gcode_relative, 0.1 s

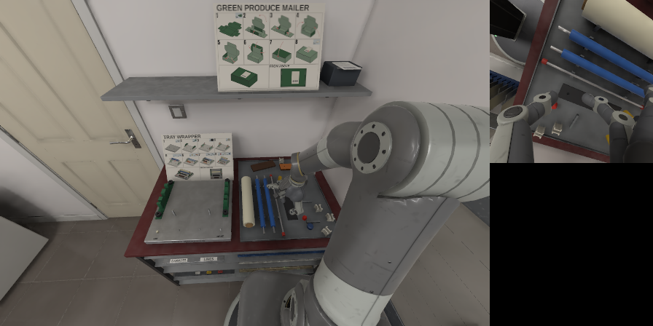R 462 6 137, 2 2 -100, 85 52 3, 44, tips 0 -37 176, 30 124 157, 0 30 178, -30 125 157. Base. Camera 22 165 816, 72 7 -69, 10 -99 0

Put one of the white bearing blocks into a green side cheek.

G91 G1 X1.8 Y-17.7 Z0.8 A0.1 B0.1 C-1.6 S31.3
M100 (thumb) 0.0 -6.1 2.0
M100 (index) 0.0 4.9 -3.9
M100 (middle) 0.0 16.9 4.9
M100 (ring) 0.0 4.9 -3.9
